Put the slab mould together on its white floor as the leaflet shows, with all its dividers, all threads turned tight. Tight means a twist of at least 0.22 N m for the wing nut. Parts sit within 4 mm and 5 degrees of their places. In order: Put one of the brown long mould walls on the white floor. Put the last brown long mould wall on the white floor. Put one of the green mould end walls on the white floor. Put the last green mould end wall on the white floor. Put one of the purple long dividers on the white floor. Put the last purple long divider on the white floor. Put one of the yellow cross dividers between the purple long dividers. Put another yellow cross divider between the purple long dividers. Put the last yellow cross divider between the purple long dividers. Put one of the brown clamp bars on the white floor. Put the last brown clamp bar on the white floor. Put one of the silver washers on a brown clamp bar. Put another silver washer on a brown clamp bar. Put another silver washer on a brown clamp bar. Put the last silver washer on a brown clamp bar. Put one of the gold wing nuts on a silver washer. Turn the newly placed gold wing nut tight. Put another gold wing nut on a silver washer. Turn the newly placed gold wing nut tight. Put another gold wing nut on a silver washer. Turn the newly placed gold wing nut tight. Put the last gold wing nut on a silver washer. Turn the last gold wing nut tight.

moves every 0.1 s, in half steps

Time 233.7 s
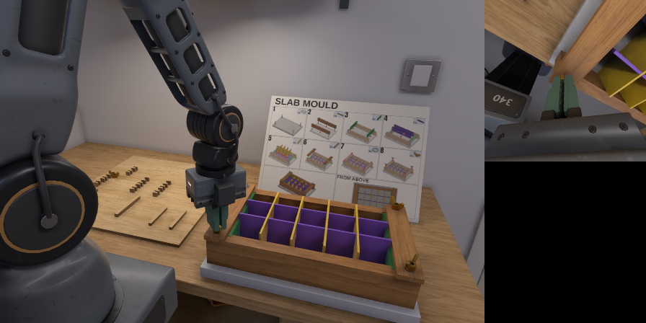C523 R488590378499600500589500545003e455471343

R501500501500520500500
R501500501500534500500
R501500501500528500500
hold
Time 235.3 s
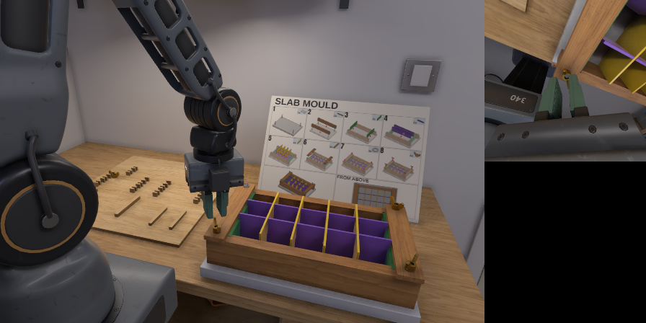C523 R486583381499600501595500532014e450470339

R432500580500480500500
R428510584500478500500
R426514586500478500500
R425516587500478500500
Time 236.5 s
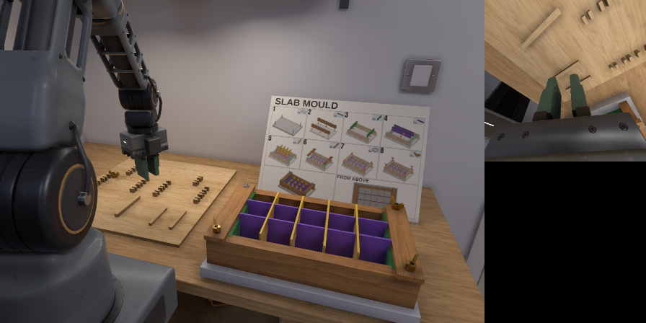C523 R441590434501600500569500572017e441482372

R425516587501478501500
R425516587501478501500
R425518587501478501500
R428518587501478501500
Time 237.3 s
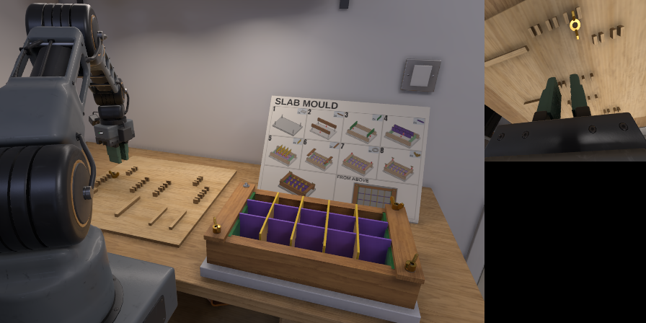C523 R410596470500600500542500591017e426511395

R446520565501482501500
R462524545500488500500
R482518525500494500500
hold
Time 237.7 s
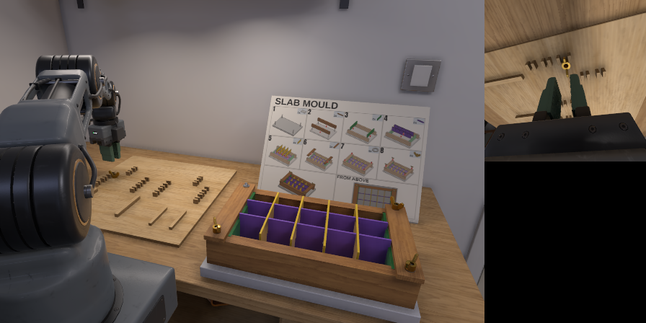C523 R401599480500600499533501594017e421529401

hold
hold
R500514500501504501500
R500530500501506501500
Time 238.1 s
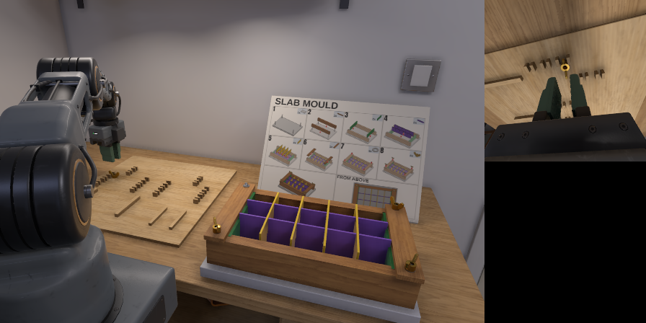C523 R401600481500600500533500594017e421529401

R501538501
R501538501500502500500
R500536500
R500532500
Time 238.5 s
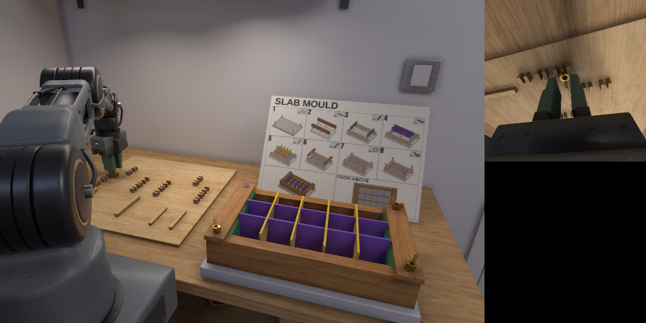C523 R401608481499600500536500593017e421534402

R500518500
hold
hold
R500498500500500500483
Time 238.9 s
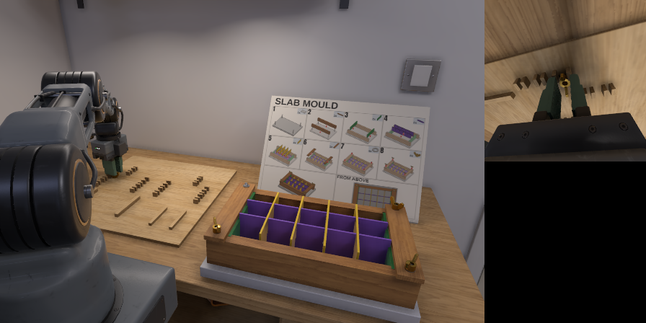C523 R401611481499600500536500593017e421536403

hold
hold
R500500500
hold
hold
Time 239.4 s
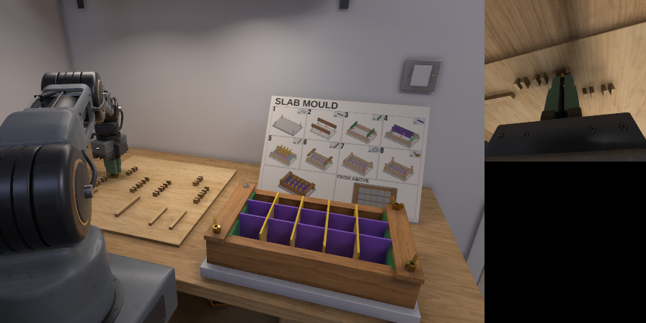C523 R401611481499600500536500593004e421536403

R500496500
R500476500
R503454497
R516434491
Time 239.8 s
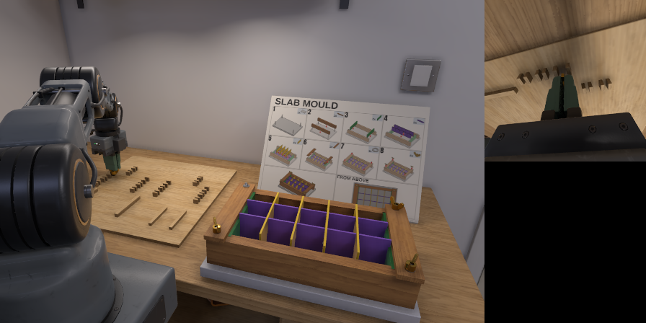C523 R401607481499600500536500593003e421532402

R536430481
R562446468
R581468456
R592480449
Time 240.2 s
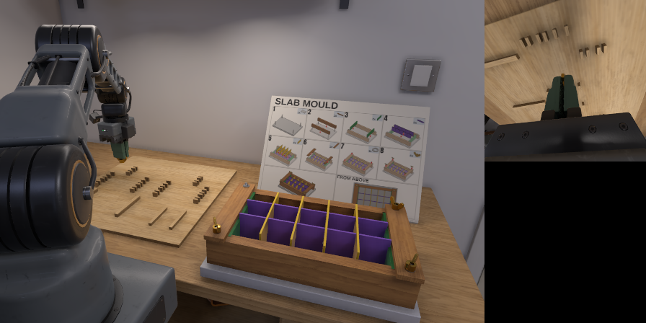C523 R410596476499600500536500593003e428514397

R593482448499498499500
R593484448
R593484451
R593484451
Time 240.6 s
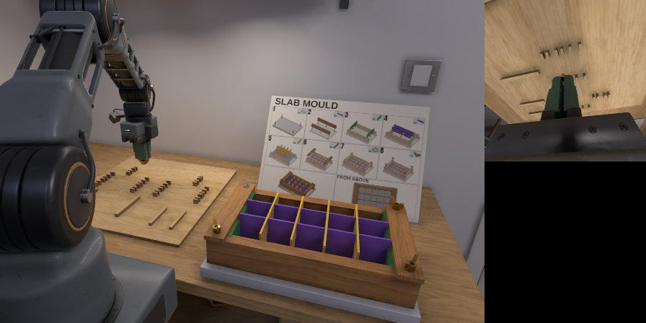C523 R432591463499600500535500594003e437500390

R592484449
R593484448500498500500
R592484449
R593484451
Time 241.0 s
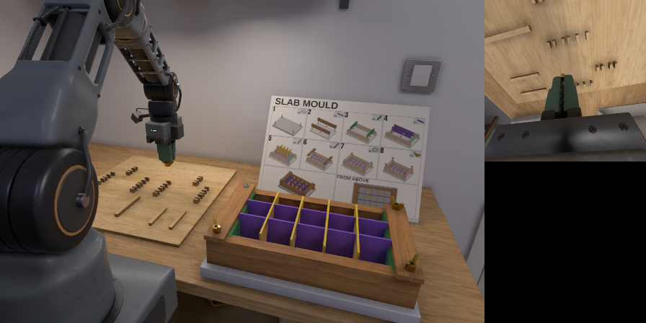C523 R452588453499600500534500594003e446492383

R593482451
R593482451
R592484449
R592484449499498499500
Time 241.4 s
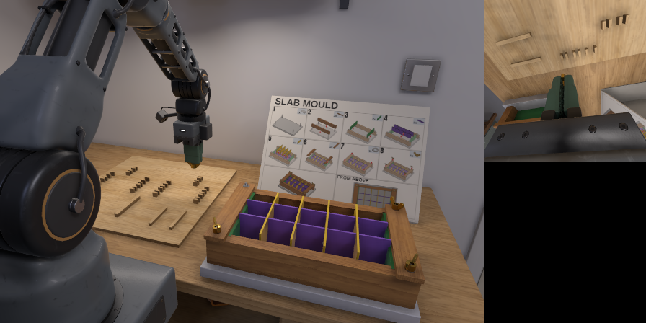C523 R471585442499600501534500594003e454486376

R593484451
R593484451
R592484449
R589486452
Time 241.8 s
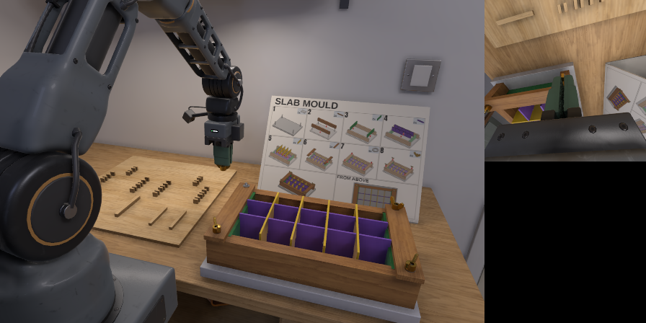C523 R489582433499600500534500594003e461484369

R581492456
R555516472500498500500
R523536487
R503530497
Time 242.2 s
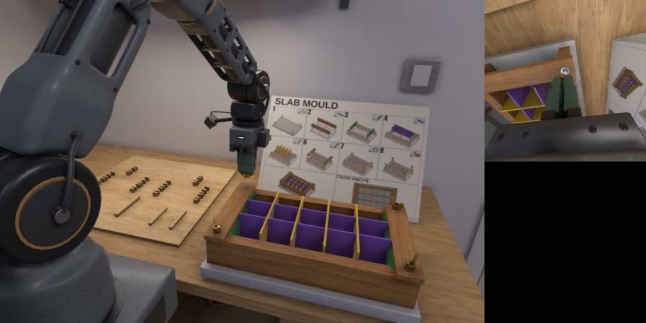C523 R503584425499600500533500594003e467485368

R500510500
hold
hold
hold
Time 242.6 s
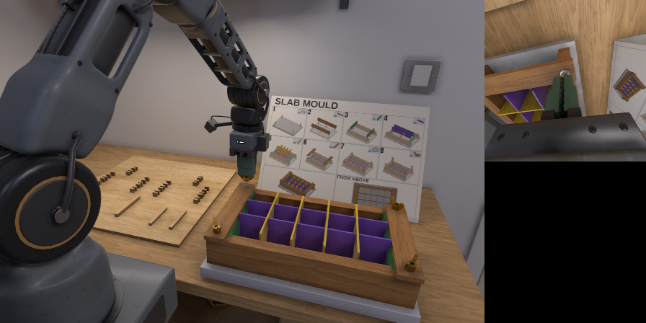C523 R503585425499600500533500594003e467485368

hold
R499500499
R497500500
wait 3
R500504500
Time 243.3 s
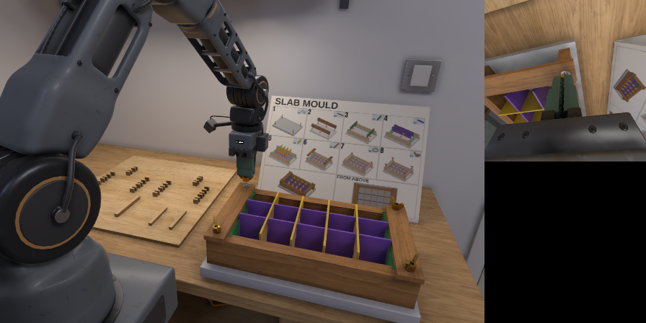C523 R502585425499600500533500594003e467485368

R500510500
R501512501
R503510500500508500500
R501506499500546500500
